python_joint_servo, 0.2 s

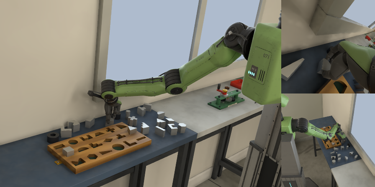R joints 20 38 55 -95 110, 382 -587 35, -2 -1 -100, -64 -77 2, 26, tips 15 24 124, 24 69 125, 6 62 125, -10 41 58. Torso joints 841. Camera 977 817 786, -43 -82 -37, -90 42 12
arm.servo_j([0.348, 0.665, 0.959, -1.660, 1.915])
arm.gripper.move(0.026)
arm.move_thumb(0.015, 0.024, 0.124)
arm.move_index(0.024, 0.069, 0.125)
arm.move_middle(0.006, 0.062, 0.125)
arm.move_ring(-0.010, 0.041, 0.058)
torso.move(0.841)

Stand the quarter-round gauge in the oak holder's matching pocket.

arm.servo_j([0.345, 0.663, 0.959, -1.657, 1.918])
arm.gripper.move(0.011)
arm.move_thumb(0.016, 0.044, 0.119)
arm.move_index(0.023, 0.058, 0.123)
arm.move_middle(0.006, 0.053, 0.121)
arm.move_ring(-0.010, 0.042, 0.056)
torso.move(0.857)
